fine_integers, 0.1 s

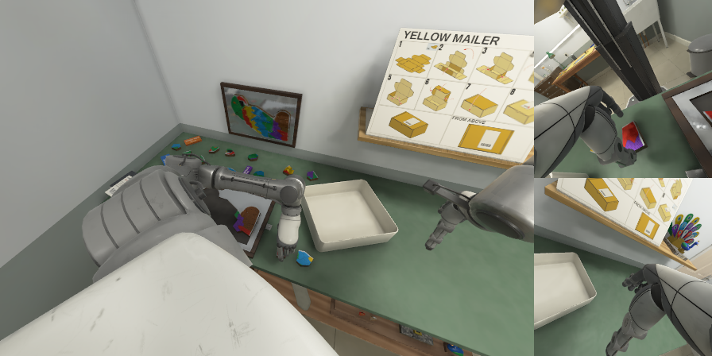R 562 -24 304, 0 0 -100, 100 0 0, 104, tips 9 -10 133, 25 112 135, 7 113 135, -11 113 131. L 333 249 45, -1 0 -100, 72 69 0, 44, tips 12 -9 134, 16 -92 136, 7 -47 80, -11 -44 71. Base. Head 50 47. Camera 107 62 719, 44 52 -73, 77 -64 0
56166,-2415,30449,-22210,-22218,46,10370,876,-996,13308,2489,11224,13492,652,11268,13535,-1137,11307,13135,33272,24895,4509,-12348,-28827,26,4411,1183,-931,13383,1611,-9240,13559,689,-4683,8008,-1073,-4376,7100,0,0,0,8719,8210

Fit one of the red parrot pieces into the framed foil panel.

56150,-2421,30460,-22216,-22221,48,10370,877,-993,13308,2491,11221,13493,655,11266,13535,-1140,11305,13136,33366,24981,4120,-12366,-28831,24,4386,1151,-945,13382,1616,-9196,13558,691,-4683,8018,-1071,-4375,7109,-6,-5,3,8715,8212
